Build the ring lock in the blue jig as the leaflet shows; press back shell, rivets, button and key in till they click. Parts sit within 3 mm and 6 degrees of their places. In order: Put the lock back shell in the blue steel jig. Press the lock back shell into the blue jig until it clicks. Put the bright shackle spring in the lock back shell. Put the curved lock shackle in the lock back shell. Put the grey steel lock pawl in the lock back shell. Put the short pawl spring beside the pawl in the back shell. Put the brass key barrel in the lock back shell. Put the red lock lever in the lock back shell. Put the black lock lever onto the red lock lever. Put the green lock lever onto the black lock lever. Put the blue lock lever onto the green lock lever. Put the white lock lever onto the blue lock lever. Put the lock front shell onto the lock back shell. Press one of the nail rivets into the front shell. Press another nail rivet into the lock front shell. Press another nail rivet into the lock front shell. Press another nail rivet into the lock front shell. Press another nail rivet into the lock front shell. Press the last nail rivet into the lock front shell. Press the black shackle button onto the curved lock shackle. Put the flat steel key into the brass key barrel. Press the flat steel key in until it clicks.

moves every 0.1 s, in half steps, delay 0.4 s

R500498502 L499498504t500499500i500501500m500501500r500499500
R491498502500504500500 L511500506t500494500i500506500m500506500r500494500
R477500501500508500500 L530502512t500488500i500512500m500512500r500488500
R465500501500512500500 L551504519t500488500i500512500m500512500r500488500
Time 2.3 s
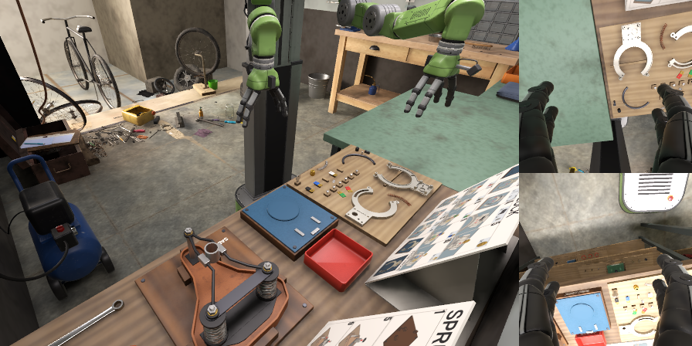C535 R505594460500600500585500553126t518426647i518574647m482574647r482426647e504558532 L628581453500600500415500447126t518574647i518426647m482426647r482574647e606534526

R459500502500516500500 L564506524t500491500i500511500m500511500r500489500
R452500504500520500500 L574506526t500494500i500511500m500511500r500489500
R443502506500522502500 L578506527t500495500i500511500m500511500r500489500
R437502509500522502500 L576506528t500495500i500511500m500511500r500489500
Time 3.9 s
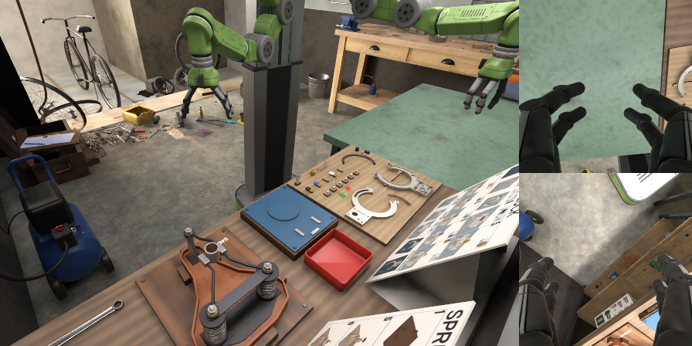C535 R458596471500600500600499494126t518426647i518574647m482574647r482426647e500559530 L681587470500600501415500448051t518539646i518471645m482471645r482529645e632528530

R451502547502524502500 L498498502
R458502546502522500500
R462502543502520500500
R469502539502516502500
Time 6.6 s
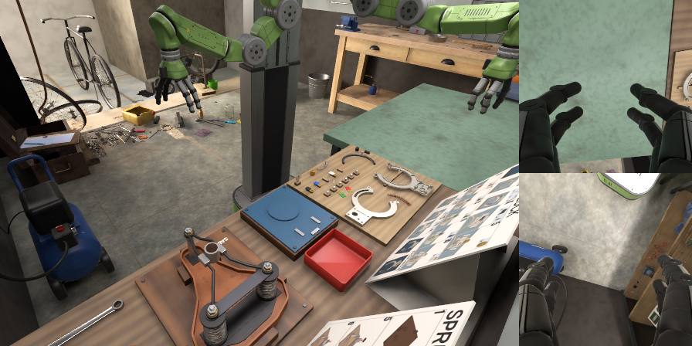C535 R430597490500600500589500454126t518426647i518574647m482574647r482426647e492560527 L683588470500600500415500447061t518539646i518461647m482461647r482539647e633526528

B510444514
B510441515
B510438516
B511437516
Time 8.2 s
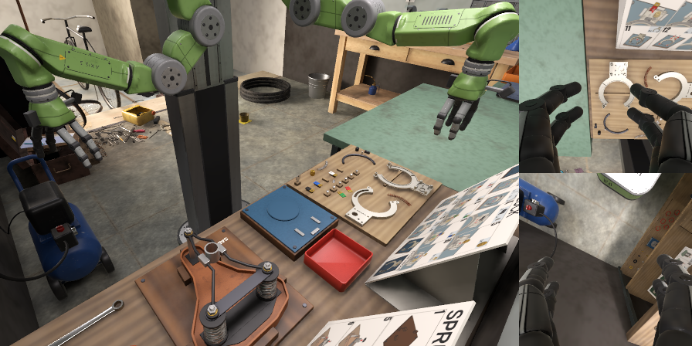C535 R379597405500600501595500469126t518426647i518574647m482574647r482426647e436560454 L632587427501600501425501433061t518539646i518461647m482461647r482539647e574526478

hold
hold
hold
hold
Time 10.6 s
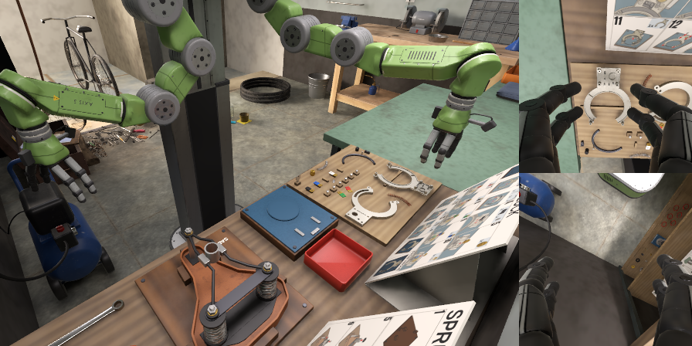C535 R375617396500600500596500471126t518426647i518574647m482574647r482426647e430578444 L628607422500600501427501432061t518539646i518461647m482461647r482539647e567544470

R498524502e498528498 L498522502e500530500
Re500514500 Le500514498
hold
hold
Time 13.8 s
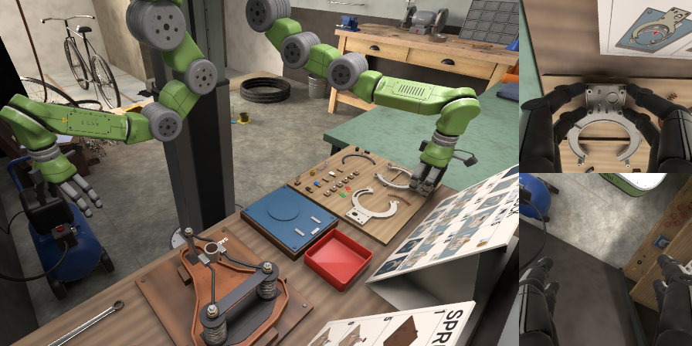C535 R375629396500600500596500471126t518426647i518574647m482574647r482426647e429592444 L627632421500600500426500432049t518533646i518467647m482467647r482533647e568561470

L496482501t500493498i500510498m500510498r500489498
R500500502 L492478500t500492498i500511497m500511497r500488497
L473476492t500491498i500513497m500513497r500486497
L445474478t500490498i500514497m500514497r500485497
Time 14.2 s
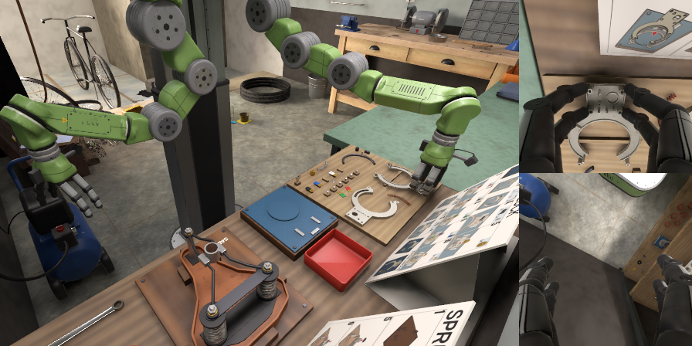C535 R375629396500600500596500471126t518426647i518574647m482574647r482426647e429592444 L627631421500600500426500432043t518530646i518471646m482470646r482530646e568561470

L421478467i500515496m500516496r500484496
L406486460t500489497i500517495m500517495r500483495
L400492459502500500500t500488497i500518495m500518495r500482495
L400492459t500489497i500517496m500517495r500483495
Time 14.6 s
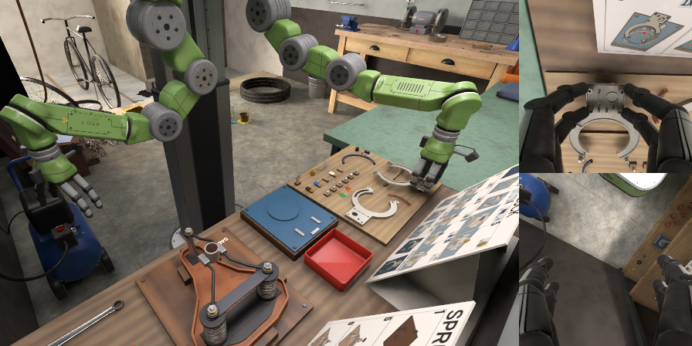C535 R375629396500600500596500471126t518426647i518574647m482574647r482426647e430592444 L625627420500600499426500432042t519529646i518471646m482471646r482530646e565563470

L400492459i500516496
L401492457t499490498i500514497m500516496r500484496
L401490457m500515496r500485496
L402490459t499491498i500513497
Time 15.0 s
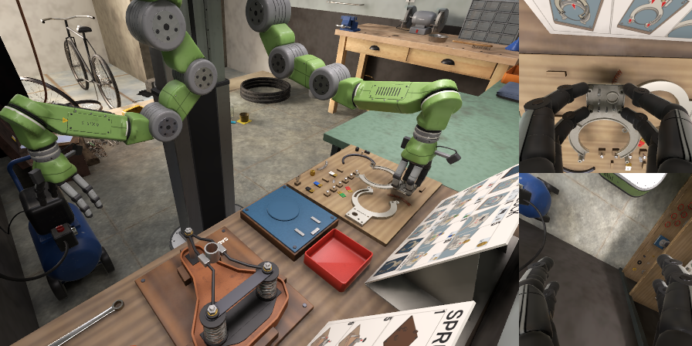C535 R375629396500600501596500471126t518426647i518574647m482574647r482426647e430592444 L606624412501600500426500432041t519529646i518471646m482471646r482529646e554570469

L400492459m500514496r500486496
L400492459i500512497
L402492459t500492498m500513497r500487497
L404492459
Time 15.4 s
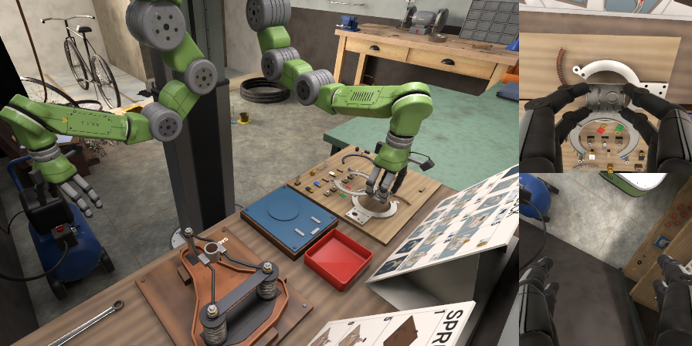C535 R375629396500600501596500471126t518426647i518574647m482574647r482426647e430592444 L584623402501600500426501432041t519529646i518471646m482471646r482529646e542573466

L404492459500502502500
L406490460
L412492463
L421498469
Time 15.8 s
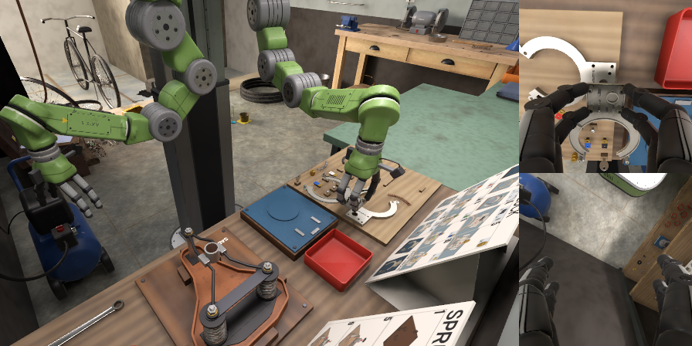C535 R375629396500600501596500471126t518426647i518574647m482574647r482426647e430592444 L562621392501600500426501432042t518529646i518471646m482471646r482529646e532574462

L439506477
L460514485
L479516494
L494506499
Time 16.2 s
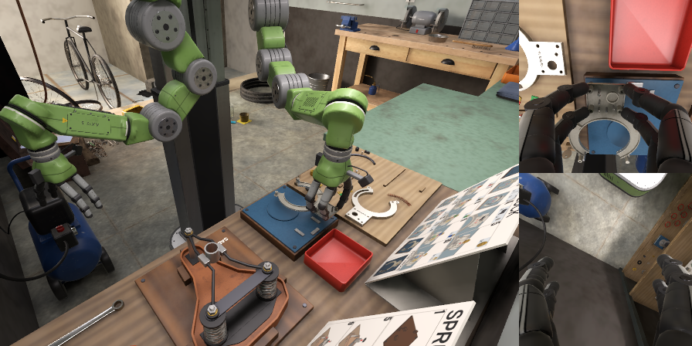C535 R375629396500600501596500471126t518426647i518574647m482574647r482426647e430592444 L542620383501600500426501433042t519529646i518471646m482471646r482529647e524572457

hold
hold
hold
L501500504502500502500
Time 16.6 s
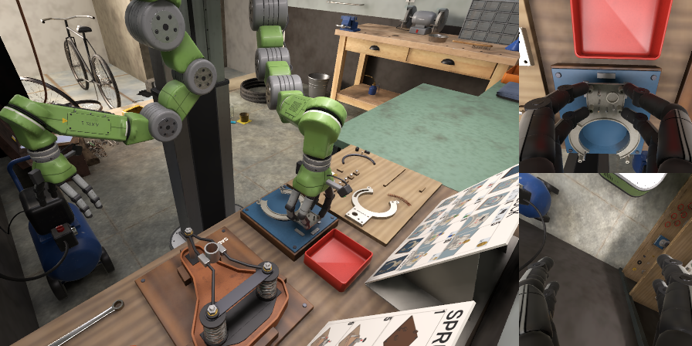C535 R375629396500600501596500471126t518426647i518574647m482574647r482426647e430592444 L532623379500600500426501433042t519529646i518471646m482471646r482529647e519572454

L501504504
L501506504502500502500
L501508504
L501508504
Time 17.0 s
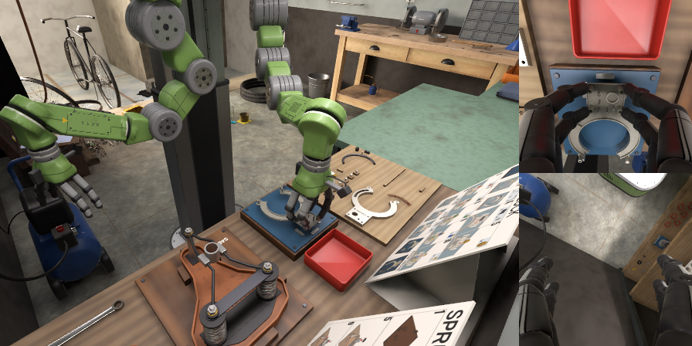C535 R375629396500600501596500471126t518426647i518574647m482574647r482426647e430592444 L532623379500600500426500433042t519529646i518471646m482471646r482529647e519573454

L500508502
L500508502
L500508502
L501506504
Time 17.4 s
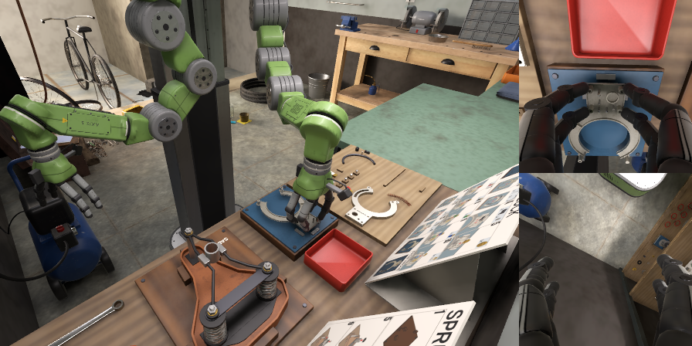C535 R375629396500600501596500471126t518426647i518574647m482574647r482426647e430592444 L532625379499600501426500433042t519529646i518471646m482471646r482529647e520573454

L499502504
L500500502
hold
Lt500491498r500486496
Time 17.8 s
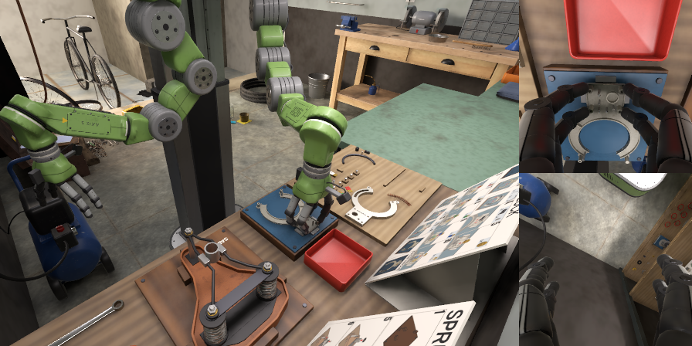C535 R375629396500600501596500471126t518426647i518574647m482574647r482426647e430592444 L532628379499600501426500433042t519529646i518471646m482471646r482529647e520574454

hold
L499500504500500500500t500493498i500509498m500510497r500489497
Lt500498499i500503499m500504499r500496499
Lt500501500i500499500m500499500r500501500
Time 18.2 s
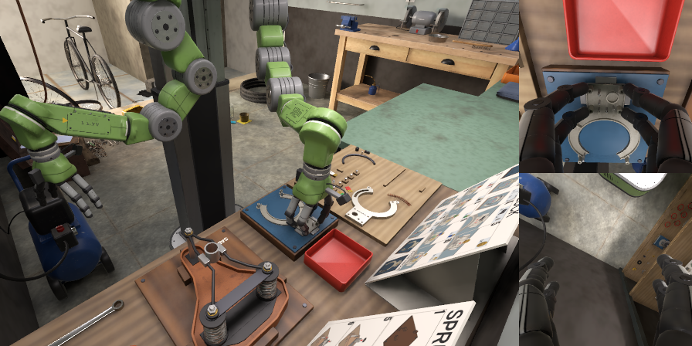C535 R375629396500600501596500471126t518426647i518574647m482574647r482426647e430592444 L532628379499600501426500433042t519529646i518471646m482471646r482529646e520574454

Lt500501500i500499500m500499500r500501500
Lt500502500i500498500m500498500r500502500
Lt500503500i500498500m500498500r500502500
Lt500505500i500495500m500495500r500505500
Lt500506500i500494501m500496500
Li500493501
L502500502t500501500i500494501
L502500502i500494501
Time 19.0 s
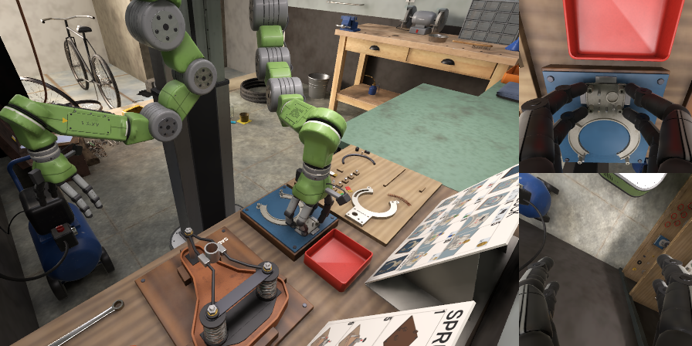C535 R375629396500600501596500471126t518426647i518574647m482574647r482426647e430592444 L532628379499600501426500433047t519532646i518469646m482468646r482532647e520574454

L502496502
L502492502i500495501
L502484502i500500501
L500480502i500503500
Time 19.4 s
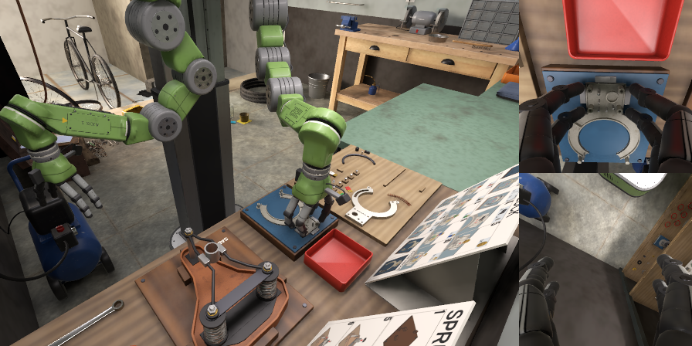C535 R375629396500600501596500471126t518426647i518574647m482574647r482426647e430592444 L532628379499600501426500433056t519537646i518465646m482465646r482536647e520574454

L499486504
hold
hold
hold
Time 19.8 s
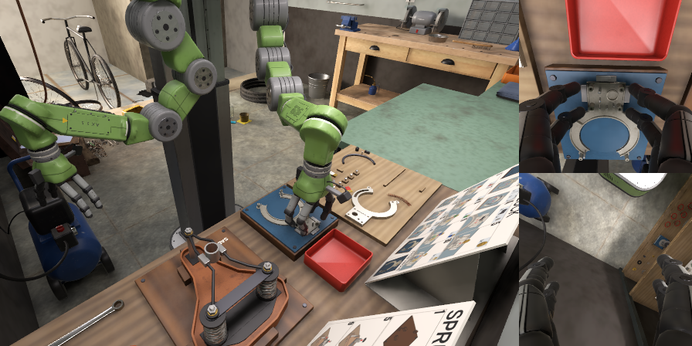C535 R375629396500600501596500471126t518426647i518574647m482574647r482426647e430592444 L532626379499600501426500433059t519536646i518461647m482465646r482536647e520573454

hold
hold
L502498502
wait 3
Lt500502501i500499500m500498501r500502501
Lt500511503i500490502m500488502r500511502
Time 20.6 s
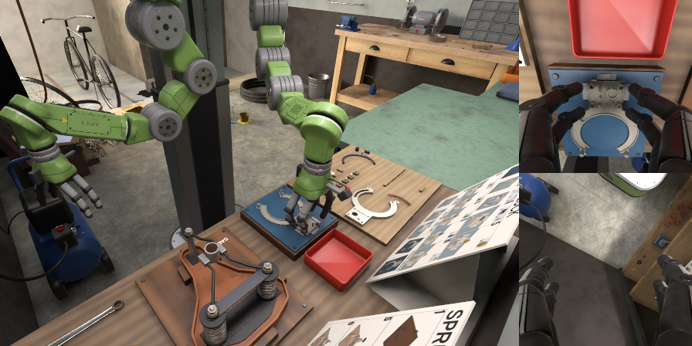C535 R375629396500600501596500471126t518426647i518574647m482574647r482426647e430592444 L532625379499600501426500433056t519536646i518463647m482465646r482536647e520573454

Lt500523503i500476502m500475502r500524502
Lt500529501i500469500m500468500r500532500
Lt500524498i500472498m500472498r500528498
Lt499515497
Lt499510497
Lt500506499
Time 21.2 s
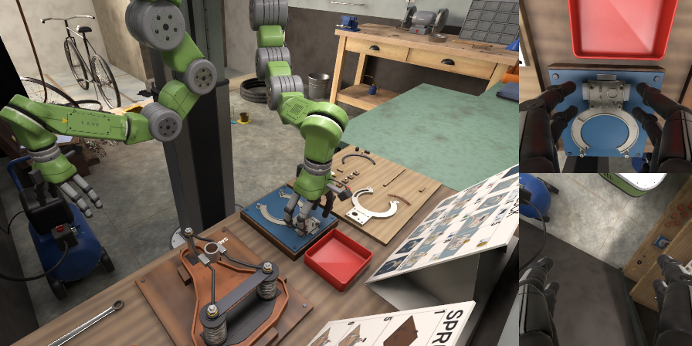C535 R375629396500600501596500471126t518426647i518574647m482574647r482426647e430592444 L532625379499600501426500433087t519552650i518449649m482448649r482551649e520573454

Lt500502500
hold
L497498505t500490500i500505500m500505500r500495500
L489500514t500487500i500511500m500511500r500489500
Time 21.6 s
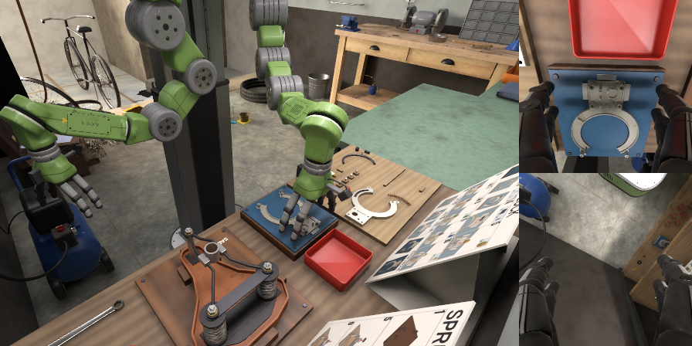C535 R375629396500600501596500471126t518426647i518574647m482574647r482426647e430592444 L532625379499600501426500433126t518574646i518426647m482426647r482573647e520573454

L483500521i500511500m500511500r500489500
L483500521t500492499i500510499m500510499r500490499
L483500521t500494499i500510499m500510499r500490499
L483500521500500498500t500495500i500511500m500511500r500489500
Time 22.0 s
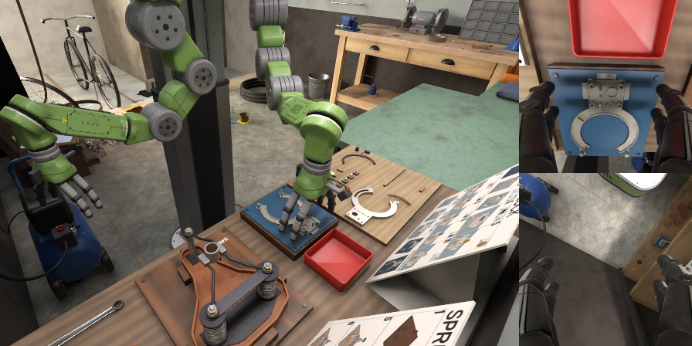C535 R375629396500600501596500471126t518426647i518574647m482574647r482426647e430592444 L532625380499600501426500433124t518569647i518429647m482429647r482571647e520573454

L483500521t500495500i500505500m500505500r500495500
L483500521500500500500t500494500i500505500m500505500r500496500
L483500521t500502500i500505500m500505500r500495500
L481498521t500497501i500513500m500513500r500487500
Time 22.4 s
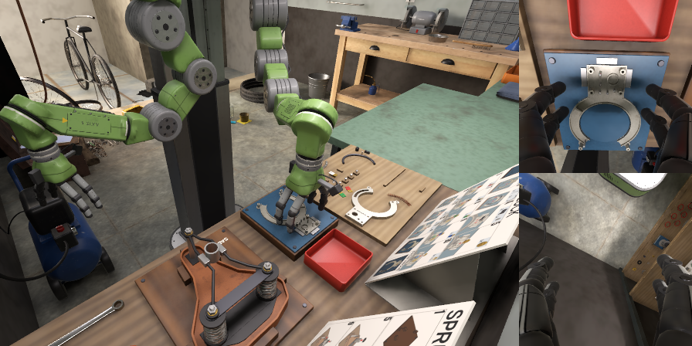C535 R375629396500600501596500471126t518426647i518574647m482574647r482426647e430592444 L528625384499600501426500433098t518558646i518443647m482443646r482557647e518576458

L481500521500500500500t500499500i500501500m500501500r500499500
L484500519t500495500i500502500m500502500r500497500
L483500521i500494500m500494500r500506500
L483500521500500500500
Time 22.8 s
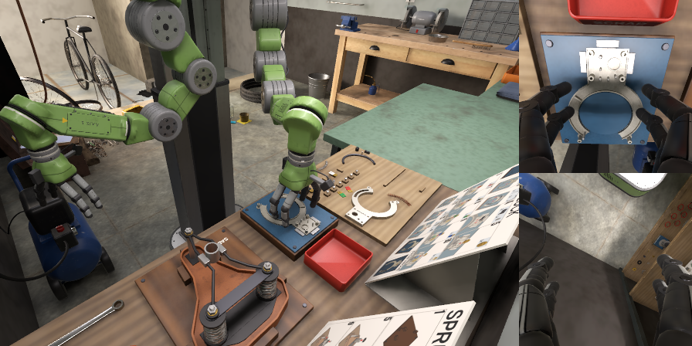C535 R375629396500600501596500471126t518426647i518574647m482574647r482426647e430592444 L524626388500600501426500433088t518555646i518450647m482450647r482550647e516579462

L487502516
L494510509
L499514504
L502516502
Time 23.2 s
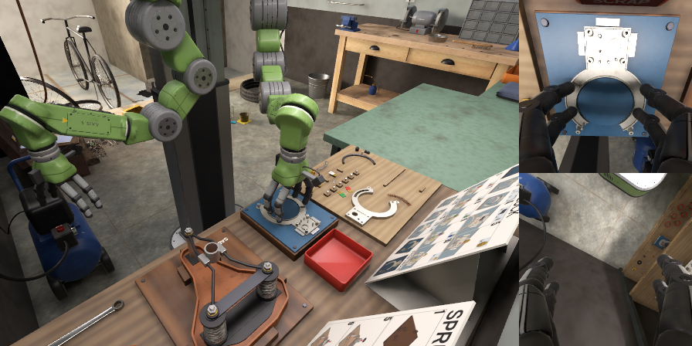C535 R375629396500600501596500471126t518426647i518574647m482574647r482426647e430592444 L520626392500600500426500433082t518551647i518452647m482452647r482548647e514581466

L502518502
L501524504
L501530504t500501500
L501538504i500501501
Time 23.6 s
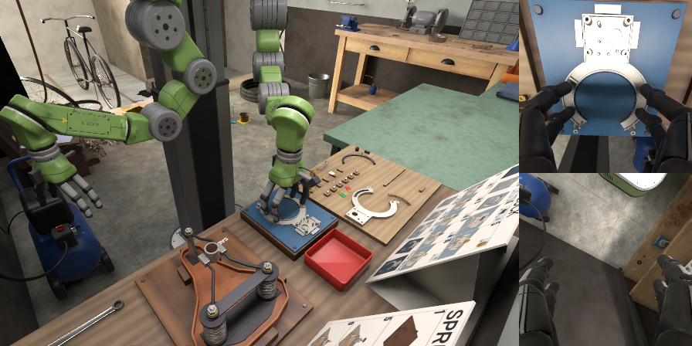C535 R375629396500600501596500471126t518426647i518574647m482574647r482426647e430592444 L519628393500600500426500433085t518550647i518449647m482450647r482550647e513583468

L503540505
Li500503502
L505534505t501503501
L505524505i500504503m500501500
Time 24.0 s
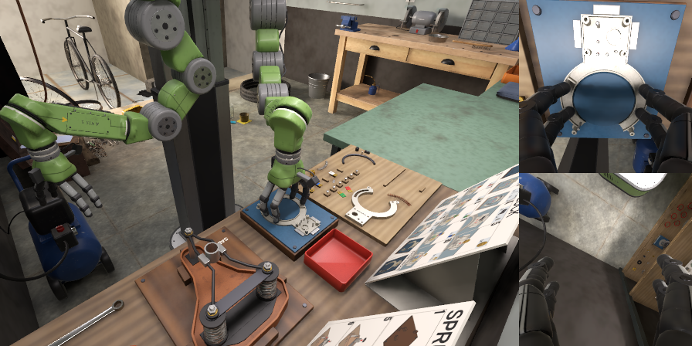C535 R375629397500600500596500471126t518426647i518574647m482574647r482426647e430592444 L519628393501600498426500433085t518549646i518448645m482449647r482550647e513584468

L505512505
L503500505t501503501i500504503
L503496505
L501496504i500503501
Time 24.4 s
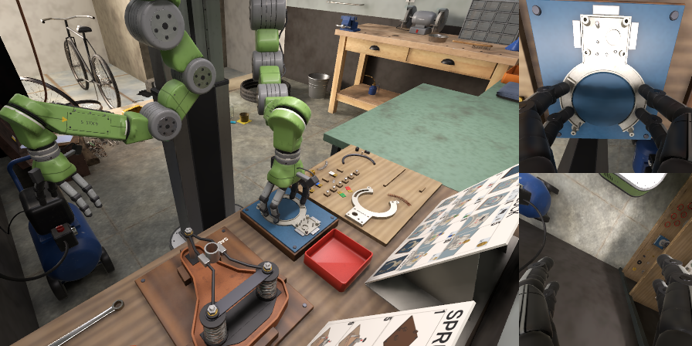C535 R375629397500600500596500471126t518426647i518574647m482574647r482426647e430592444 L519628393502600498426500433085t518549646i518448645m482449647r482550647e512584468

Lt500499499
Lt499498499
hold
L505490507500496500500t500494500i500501499m500506500r500495500
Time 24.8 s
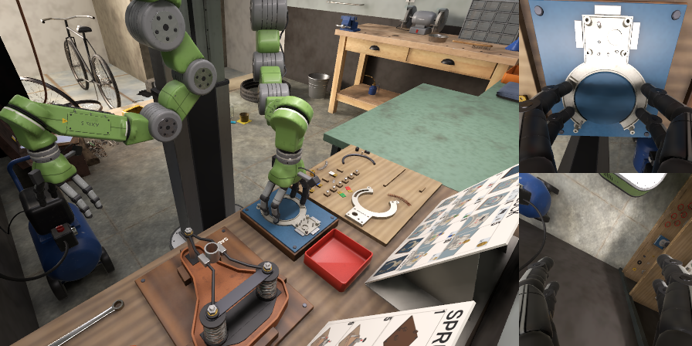C535 R375629396500600501596500471126t518426647i518574647m482574647r482426647e430592444 L519628393501600500426501433086t519552647i518450648m482450646r482551647e513583468

L512476519500488502500t500489495i500506496m500512493r500489494
L525476538501472504500t500489493i500508492m500512491r500488492
L538488561505456505500t500492492i500511488m500512486r500488487
L547498575507442508500t500493491i500512486m500511489r500488488
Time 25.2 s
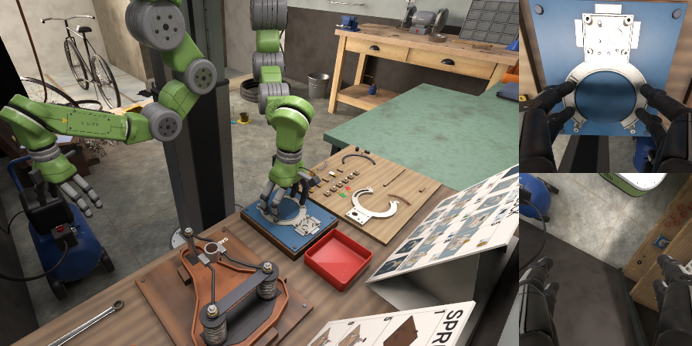C535 R375629396500600501596500471126t518426647i518574647m482574647r482426647e430592444 L519627394500600500426500433082t518550646i518452648m482450646r482550647e513583468

L550504582506432509500t500489491i500511490m500511493r500489492
L551506580506428509500t500491493i500510494m500511497r500490496
L549506578504426511500i500510498m500510499r500491499
L549506576502426511500t500497499i500512500m500511500r500488500
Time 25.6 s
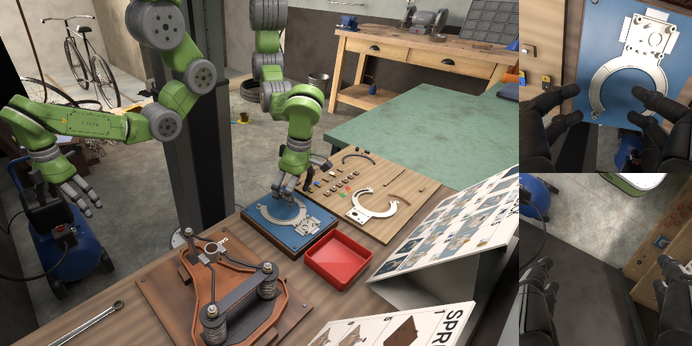C535 R375629396500600501596500471126t518426647i518574647m482574647r482426647e430592444 L526624403497600501446499416058t518538639i518463638m482465635r482535637e515583474

L549508578502426511500t500497500i500510500m500505500r500495500
L549508580499428512500t500494500i500505500m500505500r500495500
L550508582498428512500t500492500i500503500r500497500
L548510582498432510500t500499499i500502499m500502499r500498499
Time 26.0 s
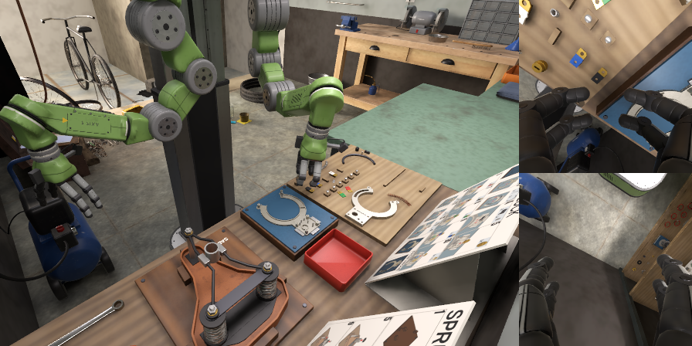C535 R375629396500600501596500471126t518426647i518574647m482574647r482426647e430592444 L536625420488599499497499400036t518528631i518476630m482478631r482523631e519588487

L546514575498442508500t500498498i500507497m500506497r500493497
L535520558499456504500t500497500i500501500m500501500r500499500
L523528537500472502500t500494501
L512526521500486502500t500498501i500499501m500500501r500500501
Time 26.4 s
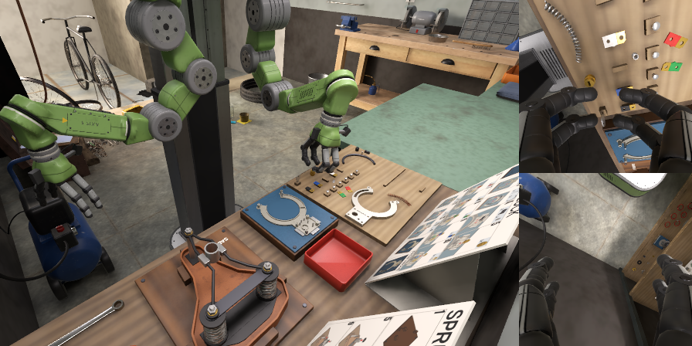C535 R375629396500600501596500471126t518426647i518574647m482574647r482426647e429592444 L547626437482598489549499413022t518521631i518483631m482484631r482517631e519593501

L505512507500494500500t500496498i500505498m500505498r500495497
Lt500498499i500499500m500499500r500501500e490456510
L500500502t500498500m500498501
Le492454511
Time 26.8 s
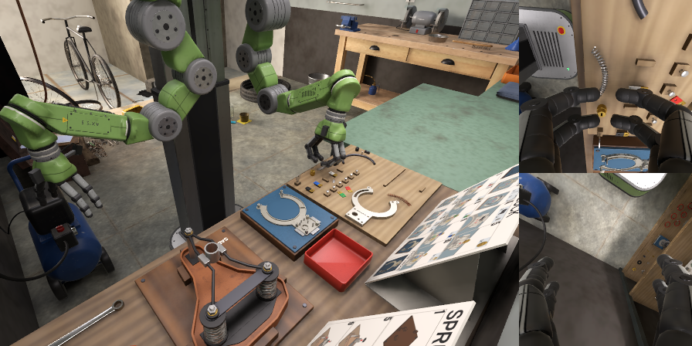C535 R375629396500600500596500471126t518426647i518574647m482574647r482426647e430592444 L554631447483597482572500431016t518518631i518485630m482486630r482515630e516599510

Li500498501
hold
L500502502
L502506502502500500500
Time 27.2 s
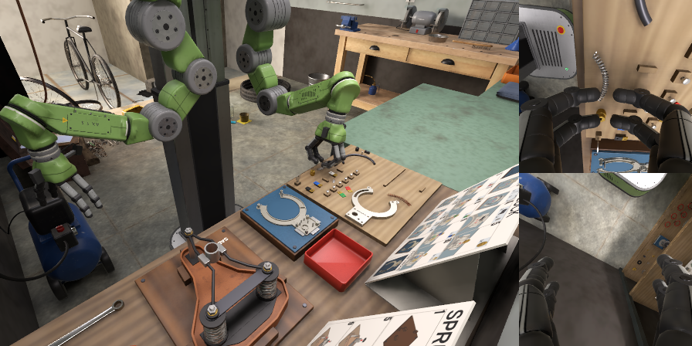C535 R375629396500600500596500471126t518426647i518574647m482574647r482426647e430592444 L554632448484597482573500432014t518515630i518486630m482486630r482515630e515600511

L502508502
L500512500
L500514500e498500502
L502512502e495498505
L500510502e495500505
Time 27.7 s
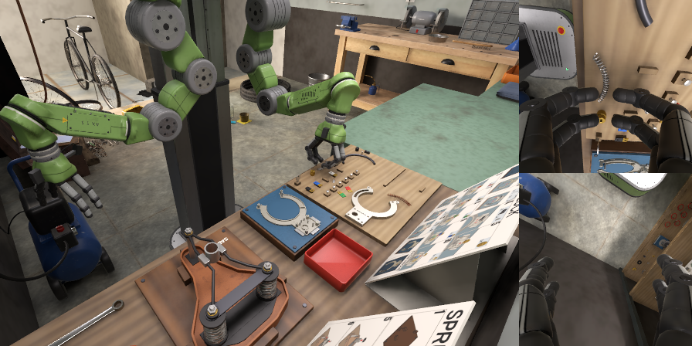C535 R375629396500600500596500471126t518426647i518574647m482574647r482426647e430592444 L554632448484597483573500432015t518515630i518485631m482485631r482516630e515601511

L500508502e497498504
L500504502e500498502
Re500502500 Le500498502
hold
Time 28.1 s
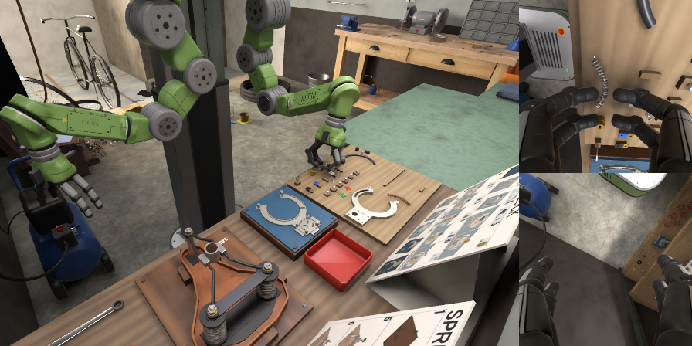C535 R375629396500600500596500471126t518426647i518574647m482574647r482426647e430591444 L554635448483597483573500432015t518515630i518484631m482485631r482516630e515601511

hold
hold
Lt500495500i500505500m500505500r500495500
hold
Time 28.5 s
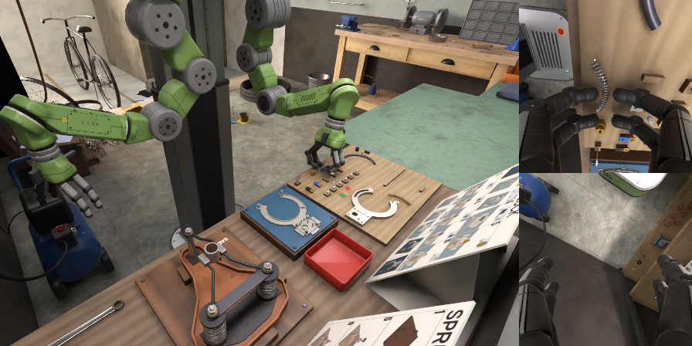C535 R375629396500600500596500471126t518426647i518574647m482574647r482426647e430592444 L554636448484597483573500432015t518515630i518484631m482485631r482516630e515601511

Lt500495500i500505500m500505500
Lt500496500i500505500m500505500r500495500
Lt500502500i500501500m500505500r500495500
Lm500505500r500495500
Li500500499m500504500r500495500
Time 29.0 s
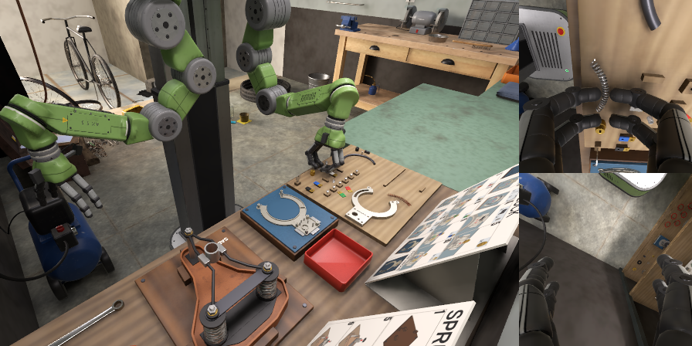C535 R375629396500600500596500471126t518426647i518574647m482574647r482426647e430592444 L554636448484597483573500432007t518511630i518488631m482489631r482512630e515600511

Lt500497499i500504498m500502498r500498498
Lt500495498i500507497m500504496r500496497
Lt500495498
L500492500500498500500m500504497
